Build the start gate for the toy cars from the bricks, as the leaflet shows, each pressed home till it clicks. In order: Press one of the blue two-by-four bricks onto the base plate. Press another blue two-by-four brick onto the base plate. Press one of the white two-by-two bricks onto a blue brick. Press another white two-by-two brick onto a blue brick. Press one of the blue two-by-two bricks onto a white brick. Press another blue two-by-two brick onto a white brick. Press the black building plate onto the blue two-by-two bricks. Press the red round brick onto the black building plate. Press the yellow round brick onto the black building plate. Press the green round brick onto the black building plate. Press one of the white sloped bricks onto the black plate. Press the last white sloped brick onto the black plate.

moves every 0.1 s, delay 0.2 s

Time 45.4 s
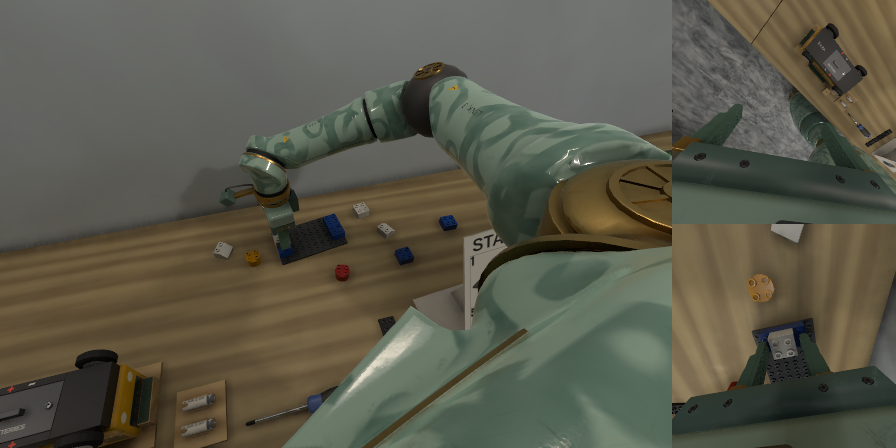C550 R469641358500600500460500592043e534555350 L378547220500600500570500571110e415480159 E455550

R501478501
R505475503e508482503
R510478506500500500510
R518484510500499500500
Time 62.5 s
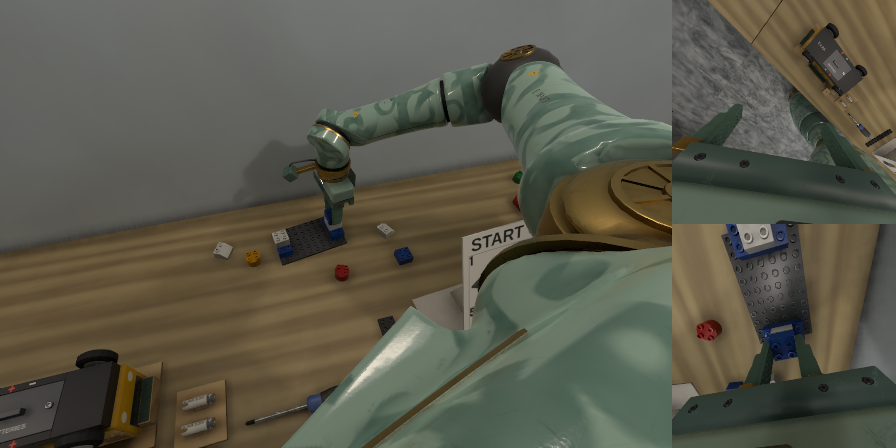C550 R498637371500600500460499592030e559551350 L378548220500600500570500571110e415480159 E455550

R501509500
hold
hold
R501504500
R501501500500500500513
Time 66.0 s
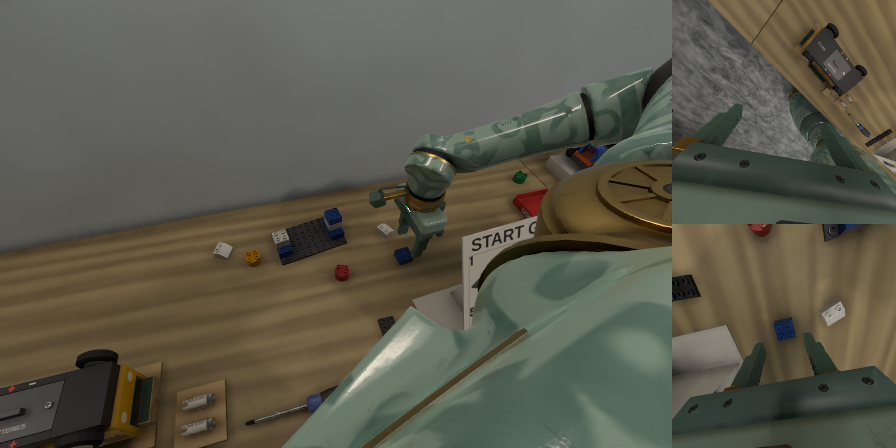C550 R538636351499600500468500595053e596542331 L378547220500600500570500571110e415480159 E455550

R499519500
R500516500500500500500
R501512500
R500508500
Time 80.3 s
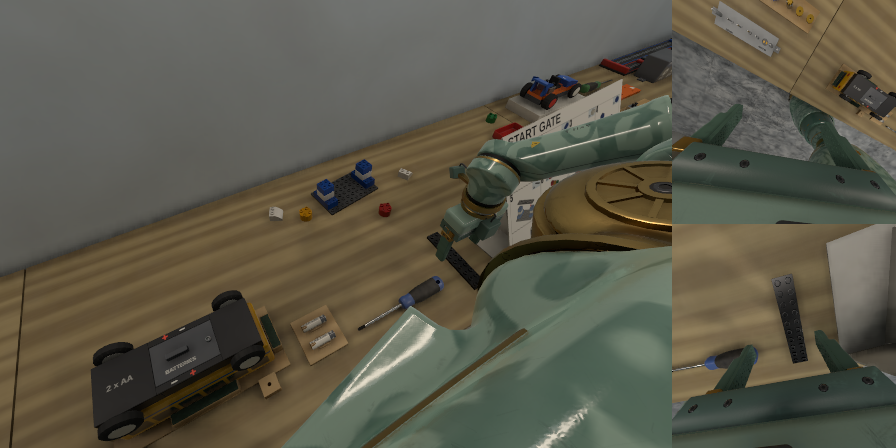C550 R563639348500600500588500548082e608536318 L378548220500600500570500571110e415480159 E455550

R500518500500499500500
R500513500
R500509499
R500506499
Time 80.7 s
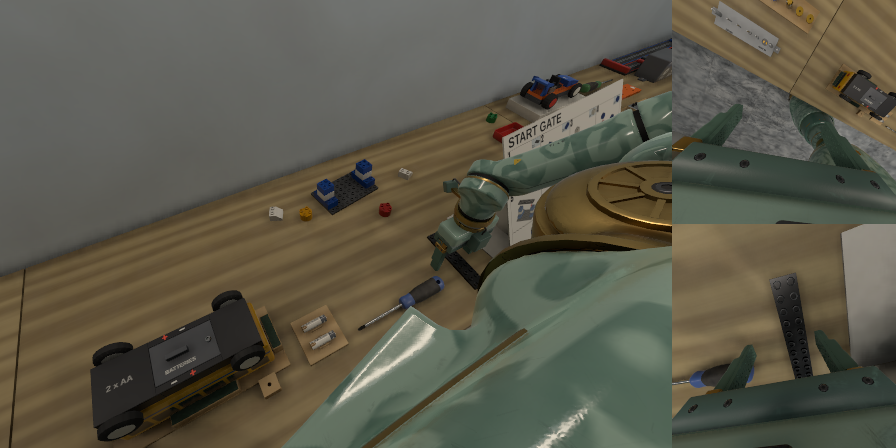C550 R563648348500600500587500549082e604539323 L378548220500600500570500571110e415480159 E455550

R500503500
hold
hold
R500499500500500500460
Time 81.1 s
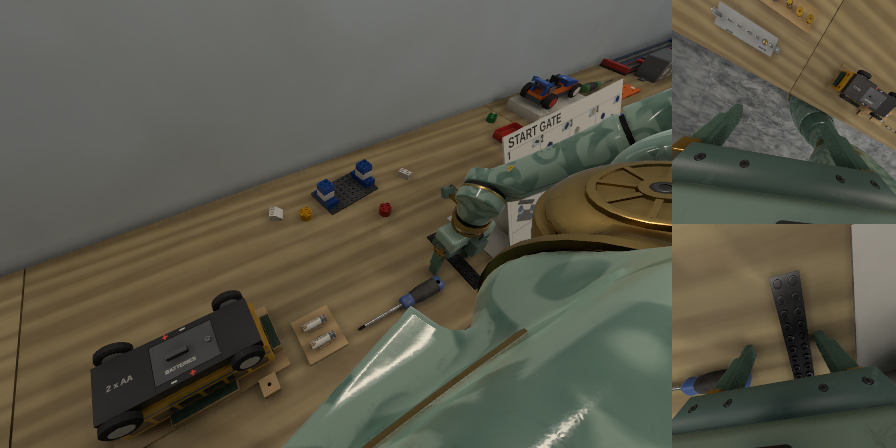C550 R563650348500600500587500549082e603540324 L378548220500600500570500571110e415480159 E455550

R500499500500500500460
R500500500500500500460
R500500500500500500460
R500500499500500500462
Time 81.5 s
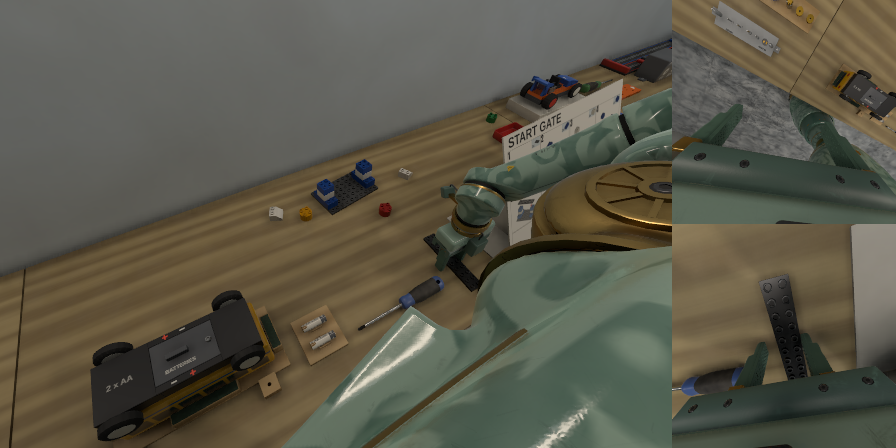C550 R563650348500600500587500549038e603540324 L378548220500600500570500571110e415480159 E455550

hold
hold
hold
R500488501500501500500
R499475502500502500500
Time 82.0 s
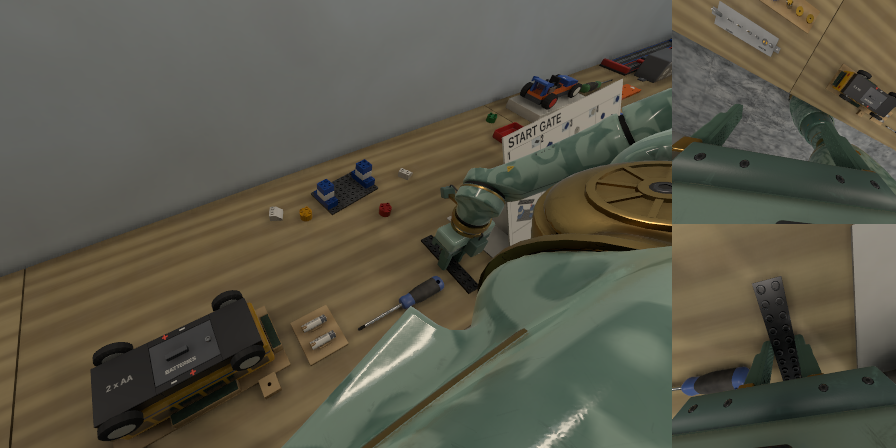C550 R563650348500600500587500549031e603540324 L378548220500600500570500571110e415480159 E455550

R494467506500505500500
R488465512500509500500
R483469517500514500500
R479474520500517500500
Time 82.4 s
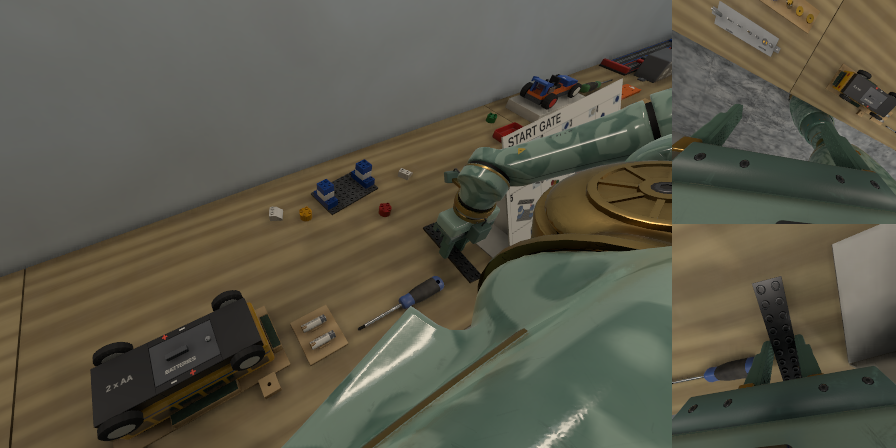C550 R561639350500600501590499544031e606537320 L378548220500600500570500571110e415480159 E455550

R478480522499518500500
R477483523500518500500
R475485524500519500500
R475487525500519500500
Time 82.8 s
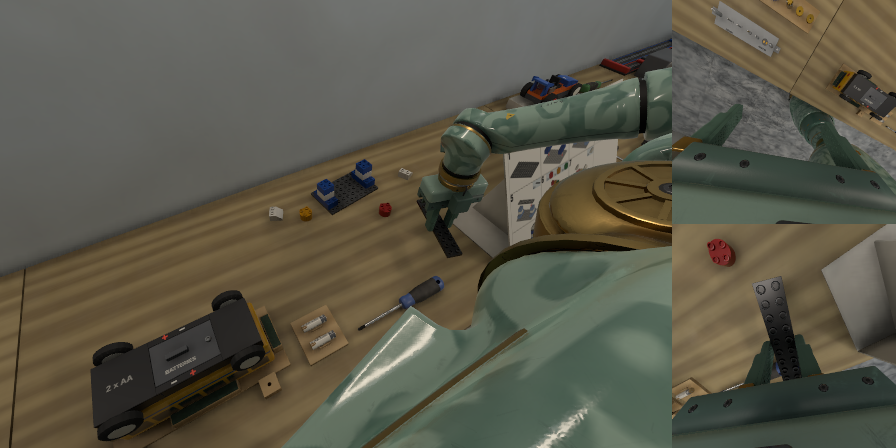C550 R551628360500600500599500516031e603538324 L378548220500600500570500571110e415480159 E455550

R475489525500518500500
R475490525501518500500
R475491525501518500500
R475491526501518500500
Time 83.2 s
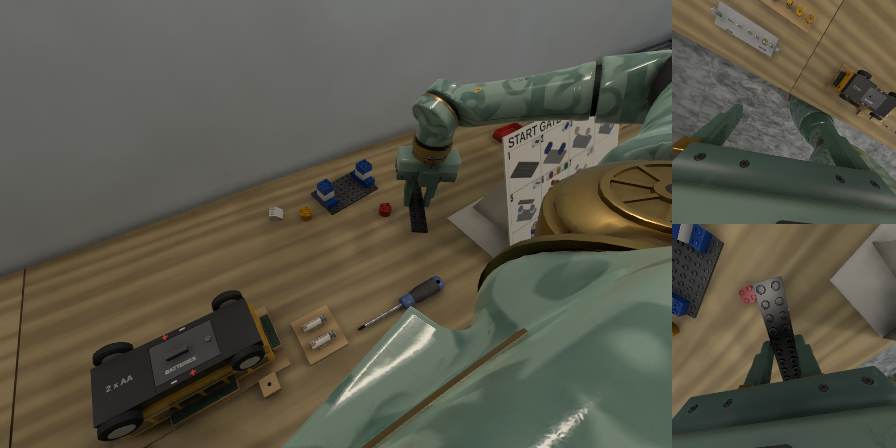C550 R540623371500600500599500487031e595541332 L378548220500600500570500571110e415480159 E455550

R474492526500518500500
R474493526500518500500e472502519
R474493526501518500500
R475493526501518500500
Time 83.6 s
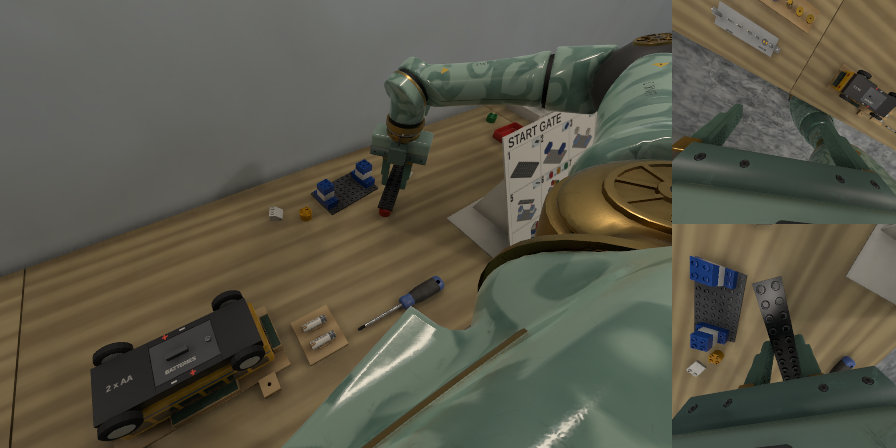C550 R529619382500600499592499460031e584543341 L378548220500600500570500571110e415480159 E455550

R475495525500518500500
R474496525501518500500
R476499524501517500500
R477501524501515500500
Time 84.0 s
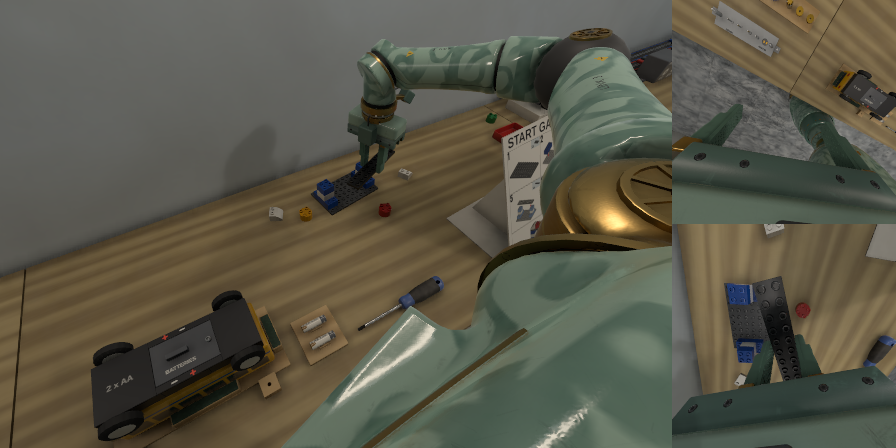C550 R517617394500600499577499436031e570545347 L378548220500600500570500571110e415480159 E455550

R479506522501512500500
R481511519501509500500
R488518513501505500500
R494522506500502500500
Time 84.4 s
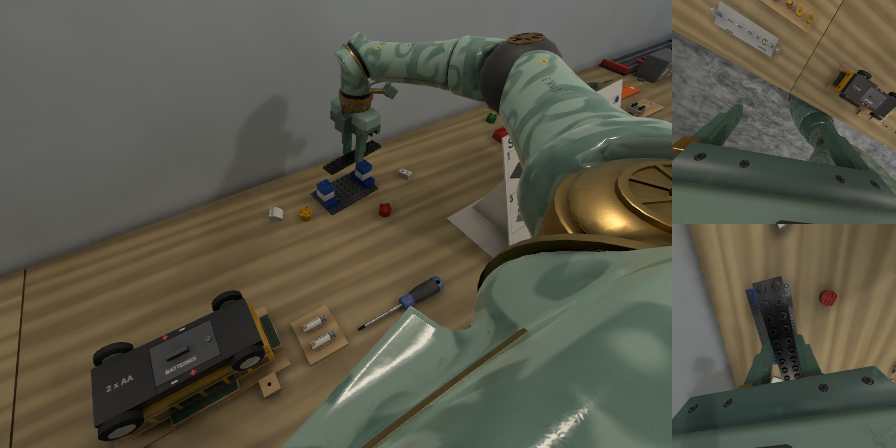C550 R508619403500600500563500423031e555548351 L378548220500600500570500571110e415480159 E455550

R498520502
R500516501
R501512500
R501508499
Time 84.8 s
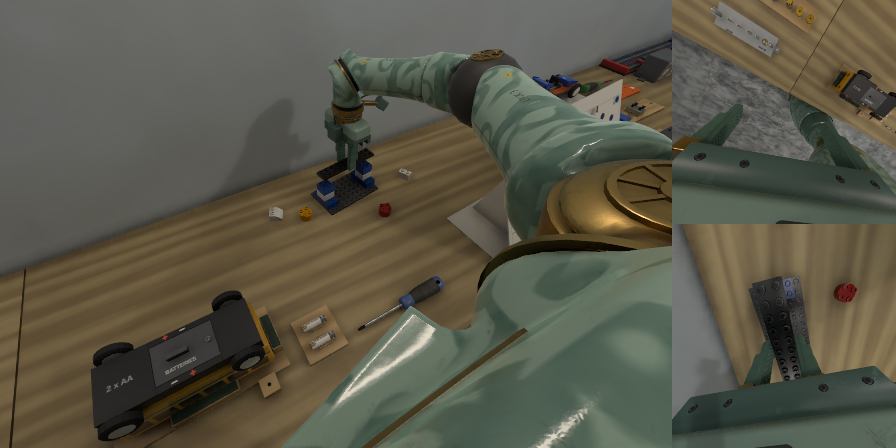C550 R506628405500600499562499421031e548553351 L378548220500600500570500571110e415480159 E455550

hold
hold
R500499500
hold
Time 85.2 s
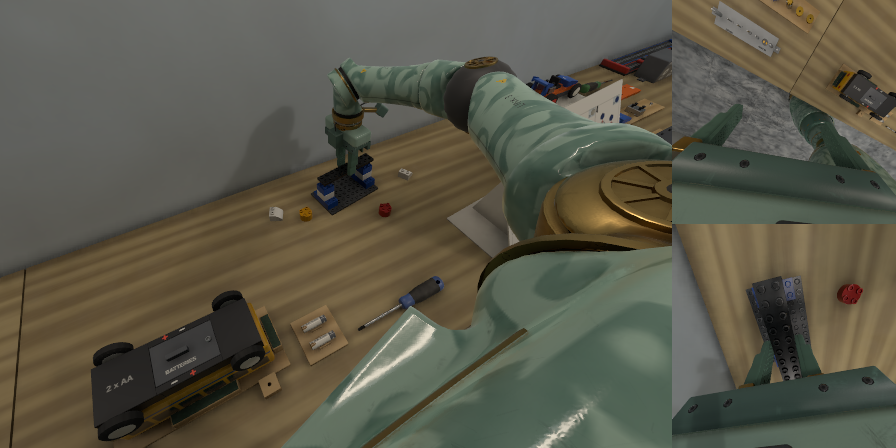C550 R506630405500600500562500422031e548554350 L378548220500600500570500571110e415480159 E455550

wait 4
R501499500
hold
hold
hold
R500501499
R499502499
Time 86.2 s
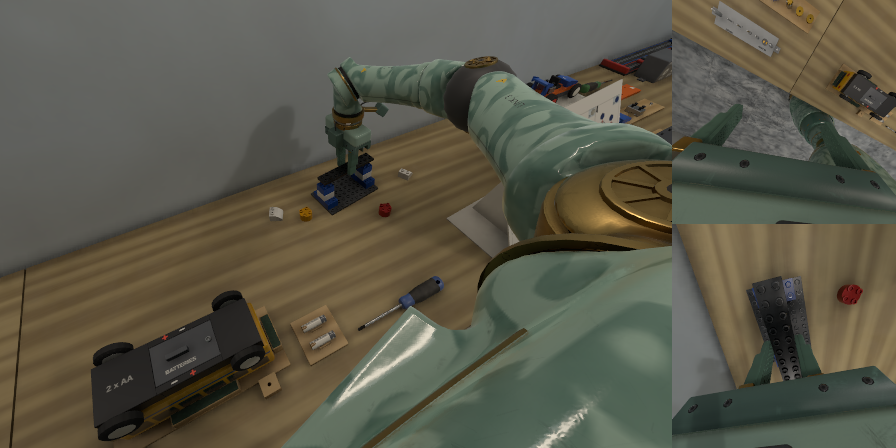C550 R506630405500600500562500422031e548554351 L378548220500600500570500571110e415480159 E455550

R499503499
R499503500
R500503500
R500503500
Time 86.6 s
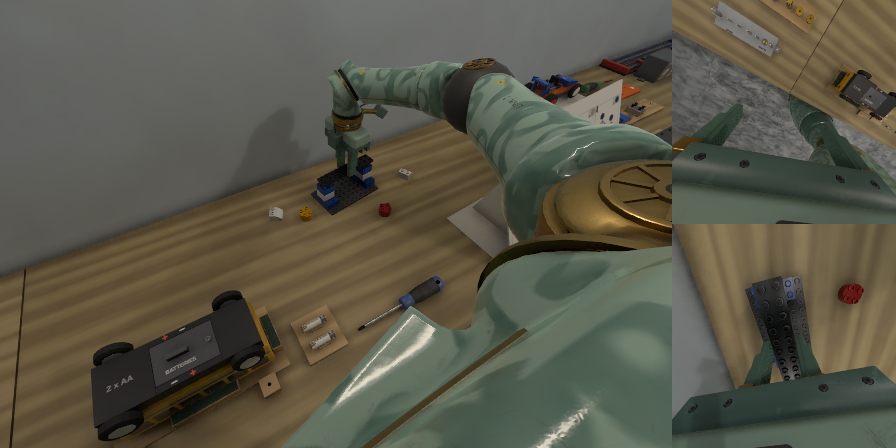C550 R506631405500600500562500422031e547555350 L378548220500600500570500571110e415480159 E455550

R500503499
R500503499
R500505500
R501508500
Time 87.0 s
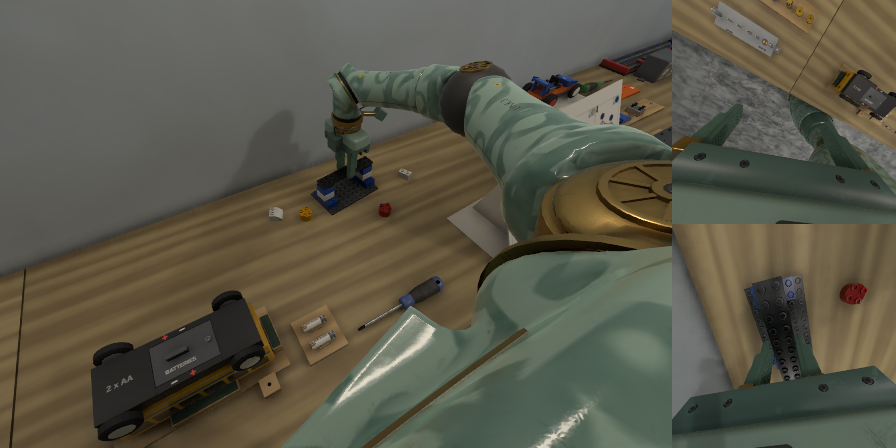C550 R505633405500600500562500422031e547555350 L378548220500600500570500571110e415480159 E455550

R501511500
R501513500500500500500
R501514500
hold
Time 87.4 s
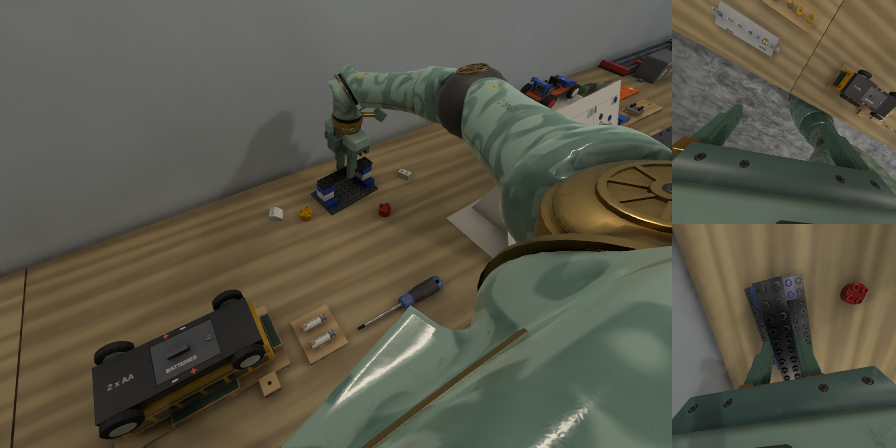C550 R505633406500600500562500422031e546556351 L378548220500600500570500571110e415480160 E455550

hold
R501505500
R501497500
R500495500
hold
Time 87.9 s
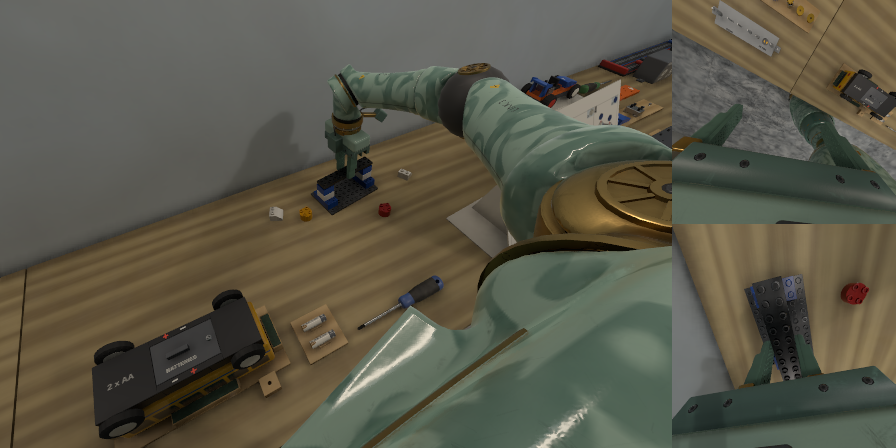C550 R505633405500600500562500422031e548555350 L378548220500600500570500571110e415480159 E455550

hold
R500501500
R500503500
R500504500
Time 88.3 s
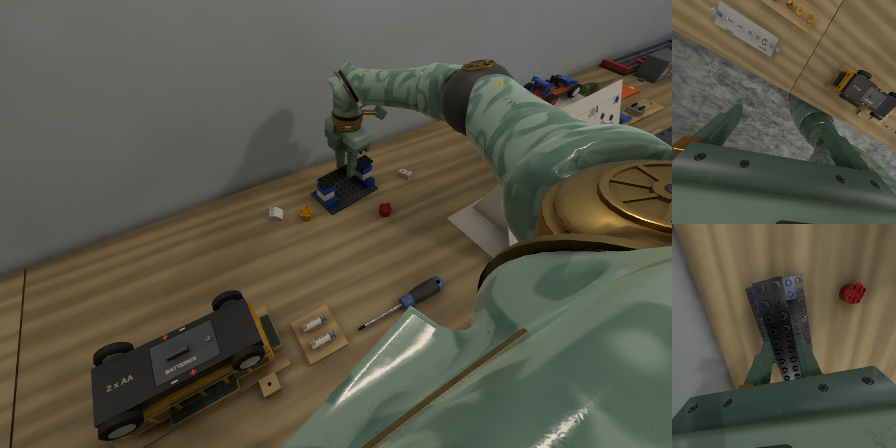C550 R505632405500600500562500422031e547555351 L378548220500600500570500571110e415480159 E455550

R500506499
R500509499
R500512499
R501514499
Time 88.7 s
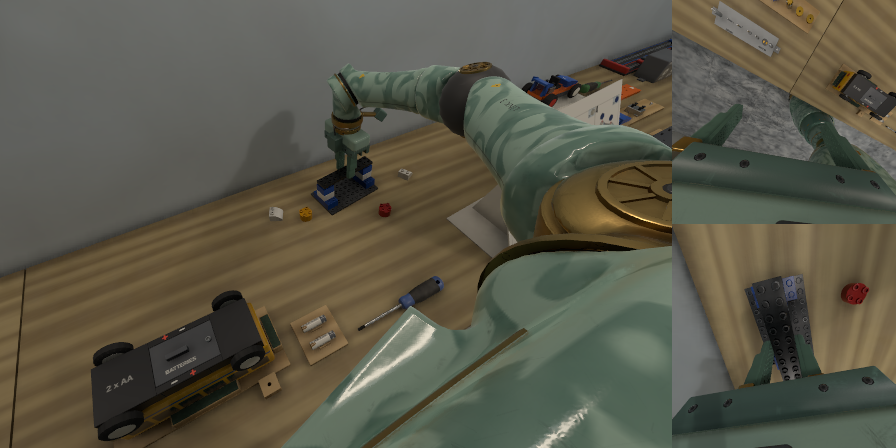C550 R505633406500600500562500422031e547556351 L378548220500600500570500571110e415480159 E455550

R501515499
hold
hold
R500505499
R500497499
